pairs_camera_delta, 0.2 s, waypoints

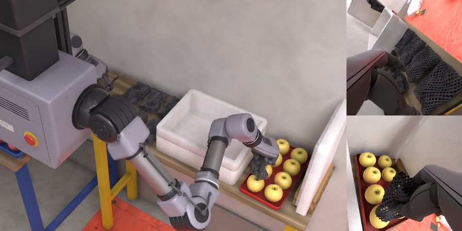R 298 153 1633, -4 72 69, 98 -10 15, 4, tips 15 37 124, 21 56 125, 5 56 125, -11 41 65, -27 38 58. L -301 -120 1967, 10 55 83, -85 -38 36, 82, tips 14 2 124, 25 -95 125, 5 -95 125, -11 -40 66, -27 -38 59. Base. Camera 1376, 3 -73 -69

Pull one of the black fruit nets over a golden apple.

R: position x=+0 y=+6 z=+6 grip=-2 thumb thumb_x=+0 thumb_y=+2 thumb_z=-1 index index_x=+0 index_y=-1 index_z=+0 middle middle_x=+0 middle_y=-1 middle_z=+0 ring ring_x=+0 ring_y=+0 ring_z=-1 little little_x=+0 little_y=+0 little_z=-1 | L: position x=+0 y=+0 z=+0 rotation rx=-0.1 ry=-0.1 rz=+0.0 grip=-1 thumb thumb_x=+0 thumb_y=+0 thumb_z=+0 index index_x=+0 index_y=+0 index_z=+0 ring ring_x=+0 ring_y=+0 ring_z=+0 little little_x=+0 little_y=+0 little_z=+0
